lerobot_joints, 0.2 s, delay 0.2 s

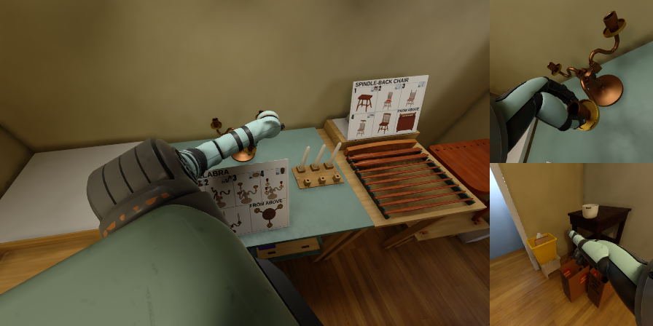R joints -28 44 44 99 55 -54 89, 279 -708 336, 74 6 -67, 8 -100 0, 0, tips 54 81 67, 19 68 88, 4 70 94. L joints 15 42 -5 84 48 -125 138, 407 530 201, 1 2 -100, 10 -100 -2, 24, tips 13 -20 105, 20 -56 106, 6 -57 105. Torso joints 418. Base. Head 54 50. Camera 40 61 786, 37 52 -77, 81 -59 -1
{"right_j1.pos": -27.6, "right_j2.pos": 44.2, "right_j3.pos": 44.1, "right_j4.pos": 98.8, "right_j5.pos": 55.4, "right_j6.pos": -53.6, "right_j7.pos": 89.2, "right_grip.pos": 0, "right_thumb_x.pos": 54.4, "right_thumb_y.pos": 80.5, "right_thumb_z.pos": 67.3, "right_index_x.pos": 19.0, "right_index_y.pos": 67.9, "right_index_z.pos": 88.1, "right_middle_x.pos": 4.2, "right_middle_y.pos": 70.4, "right_middle_z.pos": 93.7, "left_j1.pos": 14.7, "left_j2.pos": 41.6, "left_j3.pos": -5.4, "left_j4.pos": 84.2, "left_j5.pos": 47.7, "left_j6.pos": -124.9, "left_j7.pos": 138.5, "left_grip.pos": 30, "left_thumb_x.pos": 12.9, "left_thumb_y.pos": -20.0, "left_thumb_z.pos": 104.6, "left_index_x.pos": 19.7, "left_index_y.pos": -56.5, "left_index_z.pos": 105.6, "left_middle_x.pos": 5.7, "left_middle_y.pos": -56.8, "left_middle_z.pos": 105.1, "t1.pos": 417.5, "forward.pos": 0.0, "left.pos": 0.0, "turn_left.pos": 0.0, "pan.pos": 54.0, "tilt.pos": 50.0}

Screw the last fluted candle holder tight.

{"right_j1.pos": -27.5, "right_j2.pos": 44.2, "right_j3.pos": 44.0, "right_j4.pos": 98.7, "right_j5.pos": 55.3, "right_j6.pos": -53.5, "right_j7.pos": 89.1, "right_grip.pos": 0, "right_thumb_x.pos": 54.0, "right_thumb_y.pos": 80.8, "right_thumb_z.pos": 67.1, "right_index_x.pos": 19.1, "right_index_y.pos": 68.0, "right_index_z.pos": 88.1, "right_middle_x.pos": 4.3, "right_middle_y.pos": 70.1, "right_middle_z.pos": 93.8, "left_j1.pos": 2.3, "left_j2.pos": 61.8, "left_j3.pos": -14.7, "left_j4.pos": 95.2, "left_j5.pos": 46.1, "left_j6.pos": -76.2, "left_j7.pos": 89.9, "left_grip.pos": 11, "left_thumb_x.pos": 13.8, "left_thumb_y.pos": -29.9, "left_thumb_z.pos": 102.6, "left_index_x.pos": 19.0, "left_index_y.pos": -51.2, "left_index_z.pos": 104.4, "left_middle_x.pos": 5.7, "left_middle_y.pos": -53.8, "left_middle_z.pos": 103.8, "t1.pos": 418.0, "forward.pos": -0.2, "left.pos": 0.0, "turn_left.pos": 0.0, "pan.pos": 53.9, "tilt.pos": 50.0}
